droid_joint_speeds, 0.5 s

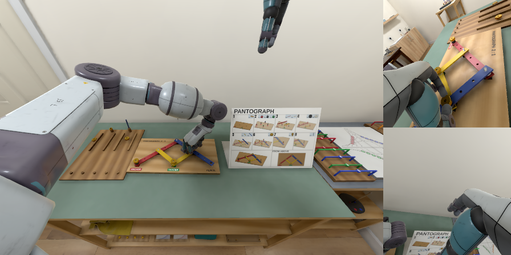R joints 137 29 -73 101 77 -105 74, 689 -14 528, 0 0 -100, 99 -11 0, 119, tips 21 -14 152, 30 130 154, 6 130 155. L joints 119 34 -111 95 108 -103 -151, 633 181 41, 0 0 -100, 86 -52 0, 9, tips 24 -37 133, 26 -77 135, 9 -56 79. Torso joints 453. Base. Camera 209 30 571, 72 27 -63, 35 -94 0

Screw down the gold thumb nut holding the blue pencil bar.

[0.00, 0.00, 0.00, 0.00, 0.00, 0.00, 0.00, 0.00, 0.000, 0.000, 0.000, 0.000, 0.000, 0.000, 0.000, 0.000, 0.000, -0.03, 0.07, 0.06, -0.12, 0.29, 0.14, 0.49, 0.89, -0.001, 0.014, 0.002, -0.002, -0.014, 0.002, 0.000, 0.000, 0.000, -0.001, 0.000, 0.000, 0.000]
